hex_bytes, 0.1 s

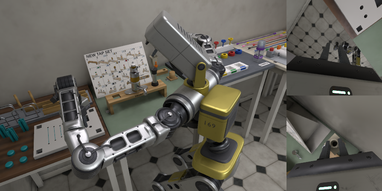R 31 604 1438, -53 83 18, 27 -4 96, 26. L -302 555 610, 0 100 0, 52 0 86, 28. Base. Camera 1535, -5 56 83, 100 8 0

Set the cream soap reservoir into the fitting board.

89A79F6F38737AF732D29800800800800800800BF2800800800
